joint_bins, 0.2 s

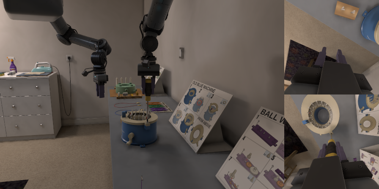R joints 80 30 -109 101 -68 -12 97, 423 -137 270, 0 0 -100, 89 -45 0, 30. L joints 35 47 -72 110 -77 -41 142, 311 214 191, 0 -1 -100, 0 -100 1, 36. Torso joints 744. Base. Camera -47 -936 473, 47 85 -23, 88 -48 1

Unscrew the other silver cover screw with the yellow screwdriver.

139 122 113 128 137 135 52 0 128 128 128 128 128 128 128 97 128 128 128 128
